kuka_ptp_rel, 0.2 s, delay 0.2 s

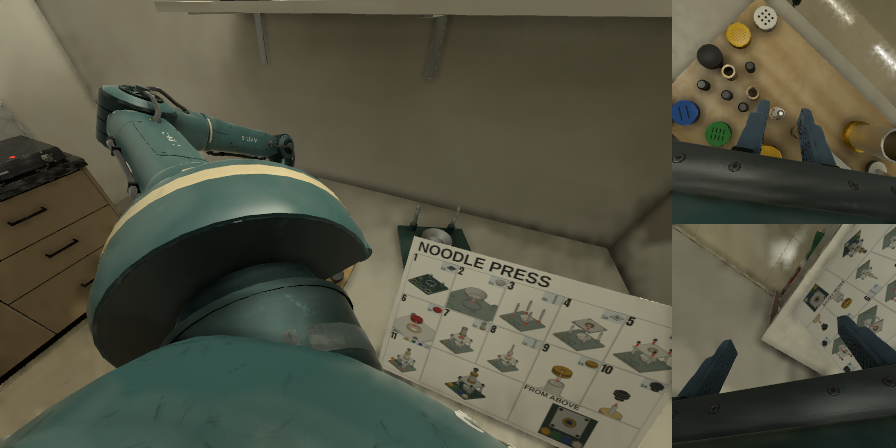R joints 132 27 -115 104 -55 79 -115, 407 -91 361, 0 0 -100, 0 100 0, 110. L joints 70 114 -101 88 -60 86 -144, 132 571 146, -16 -48 -86, -95 31 1, 32. Torso joints 475. Base. Head 66 42. Camera 63 77 590, 30 69 -66, 92 -40 0

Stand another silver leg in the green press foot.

R: PTP_REL {A1 0.05, A2 0.10, A3 0.00, A4 0.12, A5 -0.01, A6 -0.02, A7 0.02}
L: PTP_REL {A1 -0.25, A2 -2.16, A3 -3.85, A4 -1.57, A5 1.19, A6 -3.74, A7 -1.66}
